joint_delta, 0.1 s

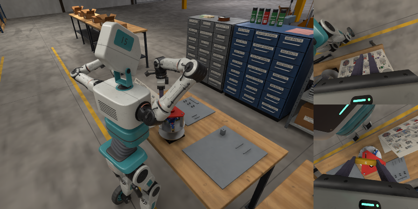R joints 151 30 -112 122 -40 76 125, 280 -92 1136, 1 1 -100, 76 65 1, 79. L joints 80 93 -49 132 -68 112 -160, 263 375 1082, 0 0 -100, 40 92 0, 19. Torso joints 384. Base. Camera -476 -783 1789, 59 58 -56, 68 -74 -5

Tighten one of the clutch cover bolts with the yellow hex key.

R502497505491506515491489 L500500500501500500501500 B500500500
